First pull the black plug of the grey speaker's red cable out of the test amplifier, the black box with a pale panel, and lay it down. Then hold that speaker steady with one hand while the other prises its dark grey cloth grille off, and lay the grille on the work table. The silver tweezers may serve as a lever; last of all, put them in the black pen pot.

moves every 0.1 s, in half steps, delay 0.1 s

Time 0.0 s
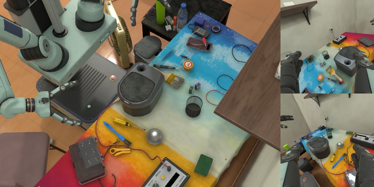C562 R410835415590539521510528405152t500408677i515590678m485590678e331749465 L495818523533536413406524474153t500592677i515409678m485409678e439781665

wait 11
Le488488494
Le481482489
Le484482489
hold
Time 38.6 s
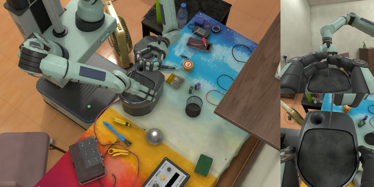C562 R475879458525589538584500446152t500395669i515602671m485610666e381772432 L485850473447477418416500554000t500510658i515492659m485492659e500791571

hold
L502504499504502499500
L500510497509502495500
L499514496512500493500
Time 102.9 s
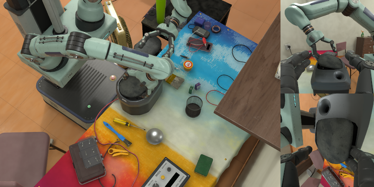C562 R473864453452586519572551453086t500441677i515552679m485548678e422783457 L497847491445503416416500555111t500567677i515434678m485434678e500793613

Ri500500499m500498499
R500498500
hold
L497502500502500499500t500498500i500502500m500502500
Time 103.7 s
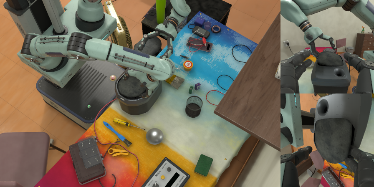C562 R474865452451585520571552454087t500441677i515553678m485549678e423785457 L495851489446516417416500555096t500560677i515442678m485442678e497787609

R505498496500500500500i500504501m500504501 L475532484530500480500t500494500i500512500m500511500
R505498496i500505501 L475530484530500480500t500495500i500505500m500505500
R505498496500500500500 L475530484531500481500t500494500i500505499m500505500
R505498496i500502500m500499500 L477530483533500480500t500496500m500504499
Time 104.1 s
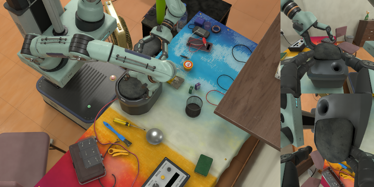C562 R474865452450584521571554454092t500441677i515556678m485555679e425787457 L490858486450540424416500555079t500553677i515452678m485451678e491777602

R505498496500500500500i500501500m499500500 L475530481531500478500t500496500
L475528484528500481500t500499500i500502499m500501500e463456448
R504498499 L480524487523500484500t500495499i500505499m500503500e463462452
L485516491516500488500t500498499i500500499m500500499e472474464
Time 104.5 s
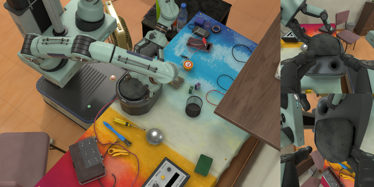C562 R475866451449583522570555455093t500441677i515557678m485556679e426789457 L485865482457562434416500555071t500548676i515456677m485455678e484768591

L494506495510500493500t500497500i500502500m500503499e484486482
Lt500500499i500498500m500499499
Lm500499500
hold
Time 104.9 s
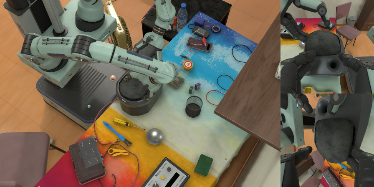C562 R475866451449583522570555455093t500441677i515557678m485556679e426789457 L484866482458565436416500555070t500547675i515455676m485455677e482767589

hold
L498500501
R500494500
R502492499
R502492499
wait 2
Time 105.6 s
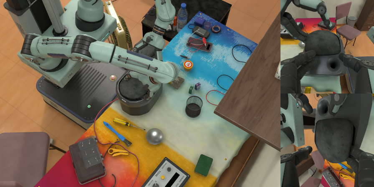C562 R475865451449583522570555455093t500441677i515557678m485557679e426789457 L484866482458565436416500555070t500547675i515455676m485455677e482767589

L500502500
L500510500
L500518500
L498522501
L498520501
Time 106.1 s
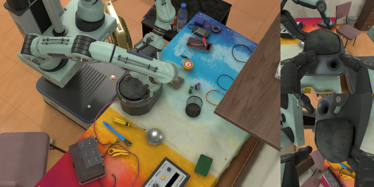C562 R475865451449583522570555455093t500441677i515557678m485557679e426789457 L484869482458565436416500555071t500547675i515455676m485455677e483768589

L500520503
L500518503
R504492502498500497500
L498516504
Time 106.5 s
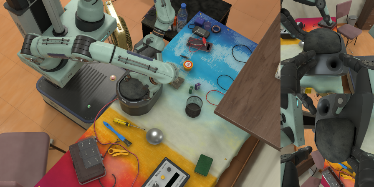C562 R475865451448583522569556455095t500441677i515560678m485559679e427790457 L485870482459564435417503555071t500547675i515455676m485454676e484768589

L498518504
hold
Lm500500502
hold
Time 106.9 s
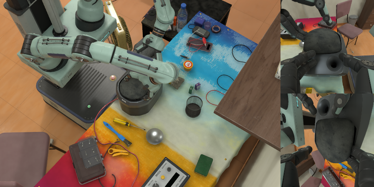C562 R475865451448583522569556454095t500441677i515559678m485559679e427790457 L485870482460564435417504555071t500547675i515455676m485454676e484768589

hold
R501490502m500498500
R501486502m500499500 Lm500500502
R501484502m500500501
R502482503 L498518504
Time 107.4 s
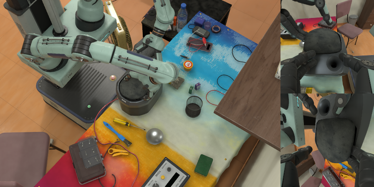C562 R475865451448582522569556455098t500442677i515562678m485561679e427790457 L485870482460564435417504555070t500547675i515455676m485455676e484768589

R503480500m500498500 L498518504m500500503
R503480500
R503480500 Lm500499503
hold
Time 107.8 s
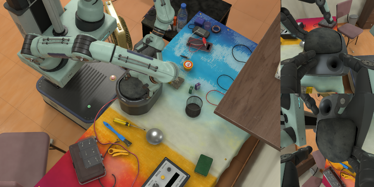C562 R474863452447582523568557455099t500442677i515564678m485562679e427790458 L485869482460564435417504555070t500547675i515455676m485456676e483768589

R505484496
hold
R505486496 L496518501m500497502
hold
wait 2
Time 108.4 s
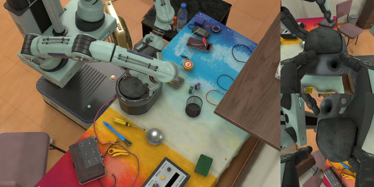C562 R474863452447581523568558455099t500442677i515565678m485562679e427789458 L485869482460564435416504555070t500547675i515455676m485455677e483768589

L496520501m500497502
L493526498m500496502
L492528496
L492528496
L492530496
L491530495m500495503
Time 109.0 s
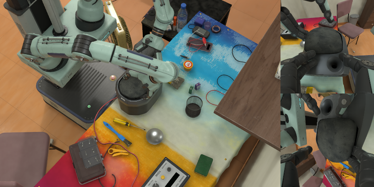C562 R474863452446581523568558455100t500442677i515565678m485563679e427790458 L485870482461565434416506554070t500547675i515455676m485456675e483768589

Lm500494504
hold
L490530497m500493505
hold
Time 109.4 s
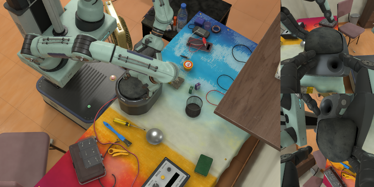C562 R474863452446581523568558455100t500442677i515565678m485563679e427790457 L485870481462565434416506554070t500547675i515455676m485456675e483768589

L490532497m500492505
hold
Lm500491505
hold
Lm500490505
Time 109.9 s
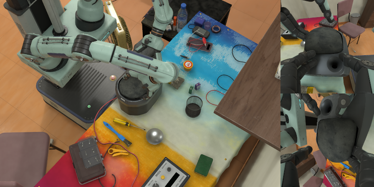C562 R474863452446581523568558454101t500442677i515566678m485564679e427790457 L485870481463565434416507554070t500547675i515455676m485456676e483768589

Lm500490505
hold
L490534493m500489505
L488536491
L488536491m500488505
hold
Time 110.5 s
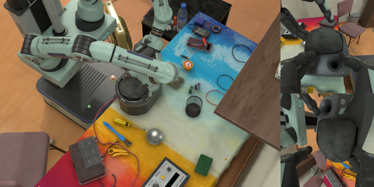C562 R474864452446581523567558454101t500442677i515566678m485565679e427790457 L484870481463565433416507554070t500547675i515455676m485456676e483767589

Lm500487505
Lm500486505
hold
L490534493m500485505
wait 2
R508480501 Lm500484504
R508478501
R507476500
R507474500 Lm500484504
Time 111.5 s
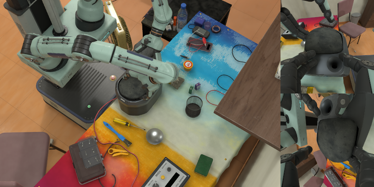C562 R473863452446581524567559454103t500442677i515568678m485566679e427790457 L484870481463565434416507553070t500547675i515455676m485456676e482767589

R507474500 Lm500483504
R507474500
hold
hold
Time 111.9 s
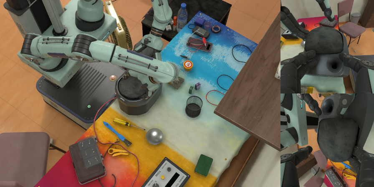C562 R473862452445580524567559455103t500442677i515569678m485566679e427790457 L484870481464565433416507553070t500547675i515455676m485455676e482767589

Lm500482504
R515462496
hold
hold
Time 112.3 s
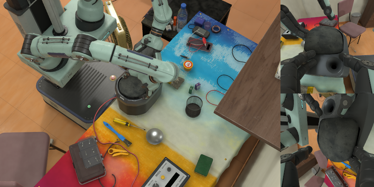C562 R473860452445580524566559454103t500442677i515570678m485564679e427790458 L484870481464565433416508553072t500547675i515455676m485451676e482767589

Lm500486505
Lm500487505
R509480495
R508482494 Lm500488505
R510484493
R510488490 Lm500489505
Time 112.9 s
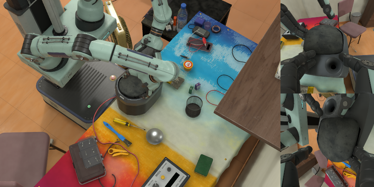C562 R473860452445580524567559454103t500442677i515570678m485564679e427790458 L484870481464565433416508553072t500547675i515455676m485451677e482767589

R509490488 L491538492
R507492487 Lm500490504
R507494487 Lm500491504
R509496485
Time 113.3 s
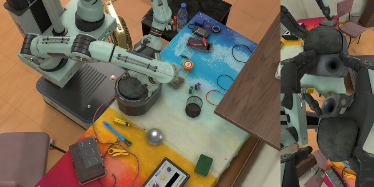C562 R473862450446581524567559455101t500442677i515567678m485562679e426790457 L483870481463565433416509554072t500547675i515455676m485451677e483767589

R509496485 Lm500492503
R509496485
R507496487 Lm500493503
R507496487 Lm500494503
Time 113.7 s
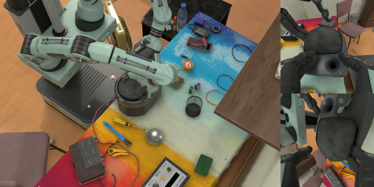C562 R473863449447581524568558455097t500442677i515563678m485559679e426790456 L483870480462564433417509555072t500547675i515455676m485451678e483768589

R509496488 L500538500m500495502
R504510492 Lm500496502
L501538502
Ri500497500 L504538502m500497502
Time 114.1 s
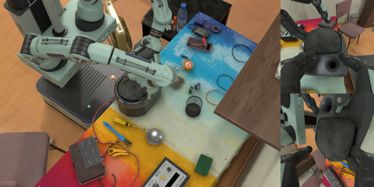C562 R472865448448582523569557455095t500442677i515560678m485558679e425789455 L482870479461564433418508556072t500547675i515455676m485450678e484769588

R509500498m500502500 L505540506m500498502
hold
Lm500499502
R504502499500500500500 Lm500500502
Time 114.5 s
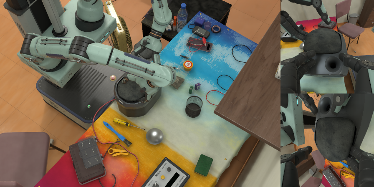C562 R472865448449583523569556454094t500442677i515559678m485557679e425789455 L482870479461564433418509556072t500547675i515455676m485451677e484769588

hold
Lm500501502
R503502498 Lm500501502
Lm500502502
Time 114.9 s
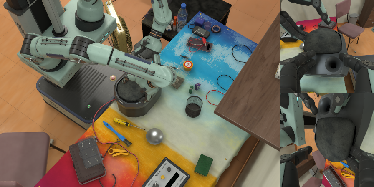C562 R472865448448582524568557454095t500442677i515559678m485558679e425789455 L482870479461563433418509557072t500547675i515455676m485451677e485769588

L505534506t500503501i500496501m500499503
L503522508t500507502i500493502m500495504e500502474
R504502499 L505510509t500510501i500490501m500490503e489490473
L506498508t500511501i500489501m500485502e482486473
L505488506t500509500i500491500m500484500e481484482
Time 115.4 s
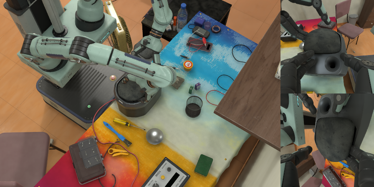C562 R472865448448582524568556454094t500442677i515559678m485557679e425789455 L482870480460564434417506556085t500555676i515447678m485448680e481766586

L502474503m500485499e480482493
L495462514507498502500m500496499
L485460537512498496500m500503499
Rm500503500 L483470543512498496500m500506499
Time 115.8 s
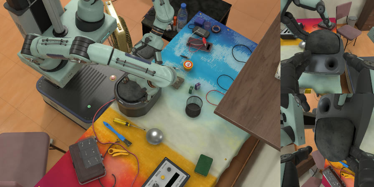C562 R473865448448582523569556454094t500442677i515558678m485557679e425789455 L482863484460567438416500554102t500562677i515440678m485435679e474761587

L488486524508500497500
Ri500498500m500501500 L496500505
hold
Rm500502500 L500500500
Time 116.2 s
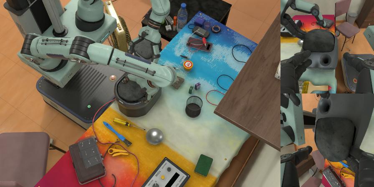C562 R473865448448582523569556454094t500441677i515558678m485557679e425789455 L480861487461570440416500554100t500562677i515440678m485439678e471758589

hold
R500500500 L498500504
L492498516505500496500e474484495
L486496528508498494500e453472491
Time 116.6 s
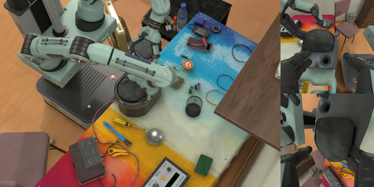C562 R473865448448582523569556454094t500441677i515558678m485557679e425789455 L480861489462571441416500554100t500562677i515440678m485439678e469757589

L485496529508498494500e451472492
R500500500500500500500 L488498527508498497500e461478495
R500500500 L491498525508500497500e465482494
L490498523508500497500e464482492
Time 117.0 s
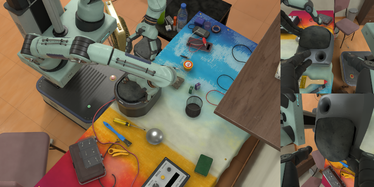C562 R473865448448582523569556454094t500441677i515558678m485557679e425789455 L477860495465575444415500553100t500562677i515440678m485439678e460752588

L488498524508500497500e462484494
L488498524506500495500e462484494
L490496523506500495500e462484494
L489496521508500497500e463486491
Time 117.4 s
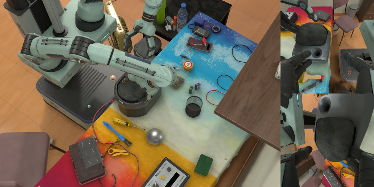C562 R473865448448582523569556454094t500441677i515559678m485557679e425789455 L475860500467578447415500553100t500562677i515440678m485439678e452748587

L489498521508500497500e463488491
L491498522506498495500e463488491
L491498522506498495500e463488491
L489498521508500497500e464488490
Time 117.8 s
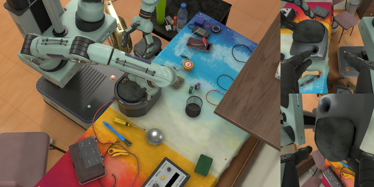C562 R473865448448582523569556454094t500441677i515559678m485557679e425789455 L473859504470582451415500552100t500562677i515440678m485439678e444746585

L490498520508500497500e463490488
L491498522508500497500e463492488
L490498523508500497500e460492488
L488498527508500497500e455490487
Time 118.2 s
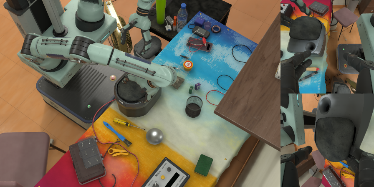C562 R473865448448582523569556454094t500441677i515558678m485557679e425789455 L471859510472585455414500552100t500562677i515440678m485439678e436744583

L488496530508498494500e448490485
L486496531508498494500e444492483
L486496531509500495500e445494482
L486496531509500495500e446498479
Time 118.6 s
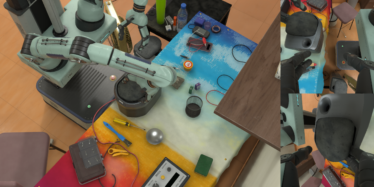C562 R473865448448582523569556454094t500441677i515558678m485557679e425789455 L469858516476588459414500551100t500562677i515440678m485439678e425742581

L486496531509500495500e441500472
L488496524508500497500e451500472
L494498512
L498500504502500499500
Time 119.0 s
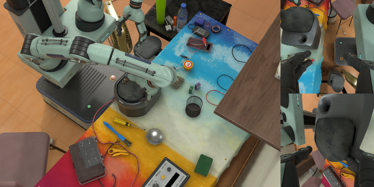C562 R473865448448582523569556454094t500441677i515558678m485557679e425789455 L466857521478590463414500551100t500562677i515440678m485439678e416742576

L501502502
Rm500503500
L502500499i500501500m500501500
L508500497502506499500t500497500i500505500m500505500
